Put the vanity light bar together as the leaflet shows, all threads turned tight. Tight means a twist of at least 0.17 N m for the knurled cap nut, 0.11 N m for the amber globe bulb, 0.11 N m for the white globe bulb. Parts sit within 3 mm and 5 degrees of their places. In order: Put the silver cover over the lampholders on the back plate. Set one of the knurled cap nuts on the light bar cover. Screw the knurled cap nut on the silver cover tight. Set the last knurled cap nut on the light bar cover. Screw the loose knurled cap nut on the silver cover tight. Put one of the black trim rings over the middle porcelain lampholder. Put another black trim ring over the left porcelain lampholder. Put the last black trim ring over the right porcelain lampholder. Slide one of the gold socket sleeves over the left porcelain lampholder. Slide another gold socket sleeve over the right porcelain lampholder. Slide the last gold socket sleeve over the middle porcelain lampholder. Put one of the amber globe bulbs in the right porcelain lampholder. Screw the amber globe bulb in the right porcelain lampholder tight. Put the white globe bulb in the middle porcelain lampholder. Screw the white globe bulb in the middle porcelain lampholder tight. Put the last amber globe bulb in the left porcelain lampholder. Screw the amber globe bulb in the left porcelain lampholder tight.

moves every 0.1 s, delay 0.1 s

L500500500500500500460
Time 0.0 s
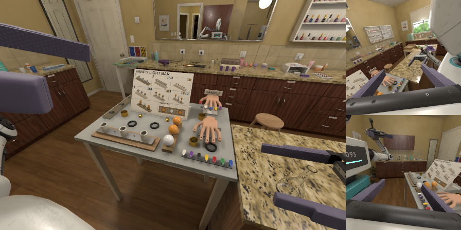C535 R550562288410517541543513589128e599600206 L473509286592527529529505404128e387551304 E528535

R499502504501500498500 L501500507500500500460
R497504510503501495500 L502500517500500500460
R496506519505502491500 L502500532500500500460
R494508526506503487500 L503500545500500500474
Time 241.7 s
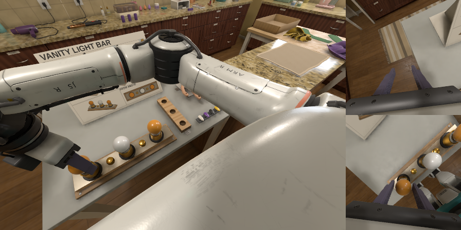C552 R433597277500600500598500478063e499534314 L357589291477594525592513536057e373539200 E468552

R500500500500446500500
R500500500500446500500
R500500500500446500500
R500500500500446500500
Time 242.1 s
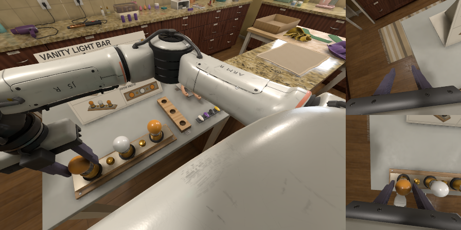C552 R433597277500600500588500548063e499534314 L357589291477594525592513536057e373539200 E468552

R500500500500446500500
R500500500500447500500
R500500500500447500500
R500500500500446500500
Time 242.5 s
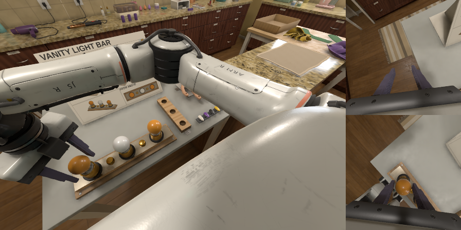C552 R433597277500600500515500599063e499533314 L357589291477594525592513536057e373539200 E468552

R500500500500446500500
R500500500500446500500
R500500500500446500500
R500500500500446499500
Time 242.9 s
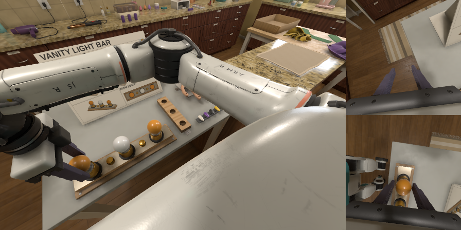C552 R433597277500600500446500584063e499533314 L357589291477594525592513536057e373539200 E468552

R500500501500447499500
R500500500499447500500
R500500500499446500500
R500500500500446500500e500504500
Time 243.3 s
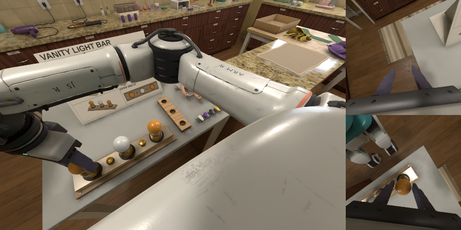C552 R433597277500600500400500508063e499533314 L357589291477594525592513536057e373539200 E468552

R500500500500446500500
R500500500500446500500
R500500500500446500500
R500500500500446500500
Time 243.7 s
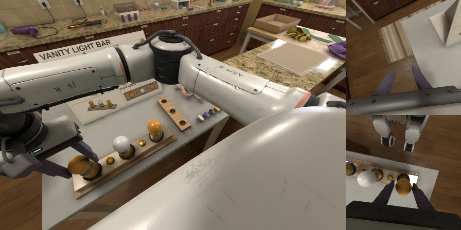C552 R433596277500600500426500432063e499534314 L357589291477594525592513536057e373539200 E468552

R500500500500447500500
R500500500500447500500
R500500500500449500484
R500500500500465500500
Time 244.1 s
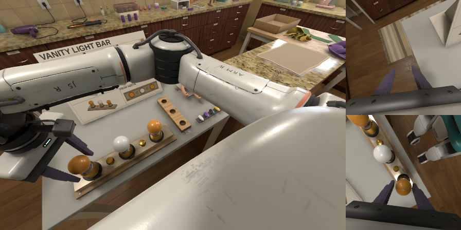C552 R433597277500600500499500400063e499534314 L357589291477594525592513536057e373539200 E468552

R500500500500484500500
R500500500500495500500
hold
hold
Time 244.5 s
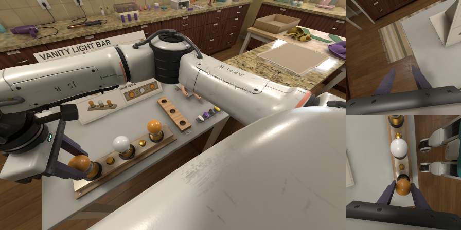C552 R433597277500600500532500405051e499534314 L357589291477594525592513536057e373539200 E468552

hold
R500500500500500500495
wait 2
R500500500500522500500
R500500500500545500500
R500500500500553500500
R500500500500554500500
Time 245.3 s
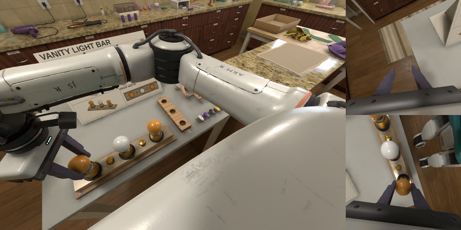C552 R433597277500600500499500400051e499534314 L357589291477594525592513536057e373539200 E468552

R500500500500554500500
R500500500500554500500e500503500
R500500501500554500500 Le500499500
R500500501500554499500
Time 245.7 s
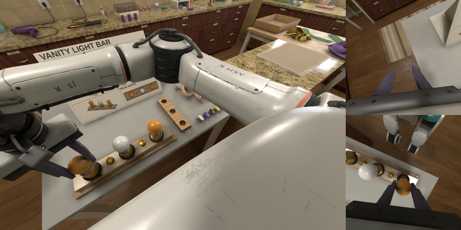C552 R433596277500600500426500432051e499533314 L357589291477594525592513536057e373539200 E468552

R500500501501554500500
R500500501501554500500
R500500501500554499500
R500500500500554500500
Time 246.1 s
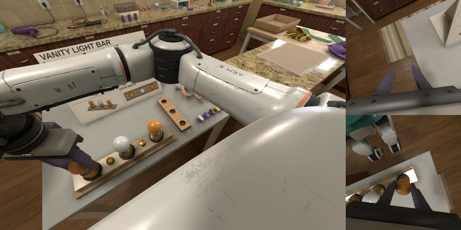C552 R433597277500600500400500508051e499534314 L357589291477594525592513536057e373539200 E468552

R500500501500554500500
R500500501500553500500e500502500
R500500500500553500500
R500500500500554500500
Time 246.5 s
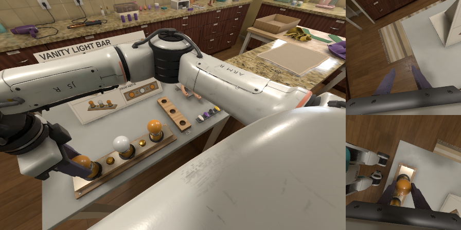C552 R433597277500600500437500578051e499533314 L357589291477594525592513536057e373539200 E468552

R500500500500554500500
R500500500500554500500
R500500500500554500500
R500500500500554500500
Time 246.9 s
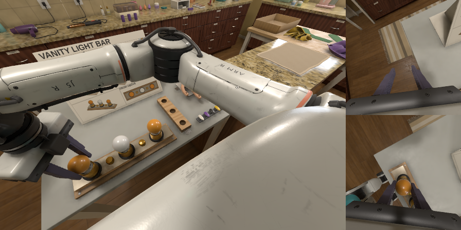C552 R433596277500600500514500599051e499533314 L357588291477594525592513536057e373539200 E468552

R500500500500554500500e501503501
R500500500500554500500
R500500500500553500500
R500500500500553500500
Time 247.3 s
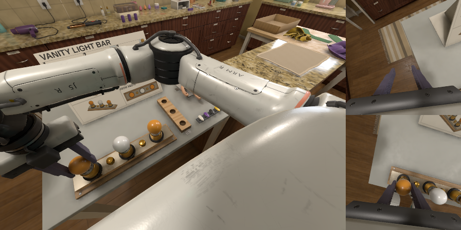C552 R433597277500600500576500565051e499534314 L357589291477594525592513536057e373539200 E468552

R500500500501554500500
R500500500501554500500
R500500500500554500500
R500500500500551500512
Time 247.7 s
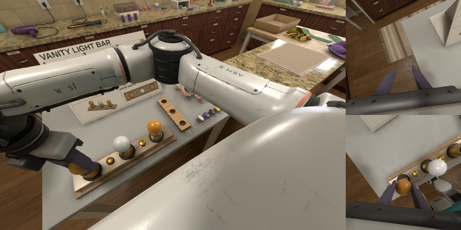C552 R433597277500600500599500489051e499534313 L357589291477594525592513536057e373539200 E468552

R500500500500534500500
hold
R500500500500483500500
R500500500500458500500
